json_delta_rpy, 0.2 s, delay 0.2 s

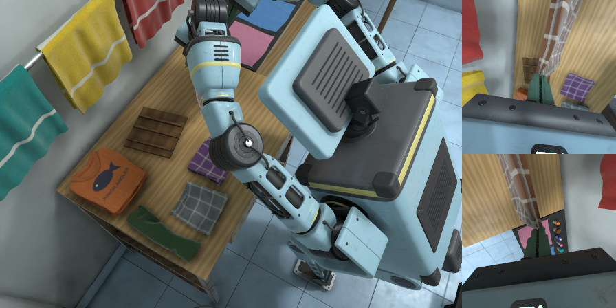R 644 -179 1084, 37 -1 -93, 93 0 37, 2. L 642 35 1085, 37 0 -93, -93 0 -37, 2. Base. Camera 180 563 1811, 26 -40 -88, -86 -51 -2

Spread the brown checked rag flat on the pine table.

{"right": {"grip": 0.04}, "left": {"grip": 0.03}}
